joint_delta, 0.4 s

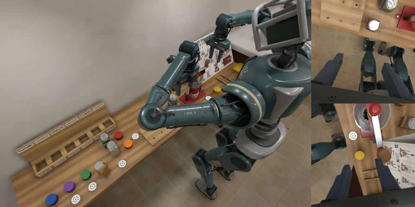R joints 102 33 -81 116 -74 99 -4, 358 -89 298, 0 1 -100, 100 -1 0, 43. L joints 104 65 -73 134 -64 106 74, 288 232 317, 0 0 -100, 0 -100 0, 70. Torso joints 415. Base. Camera -94 697 905, 52 -39 -76, -64 -77 -4

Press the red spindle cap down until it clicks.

R520705539636564535444527 L509500491498504498499500 B500500500
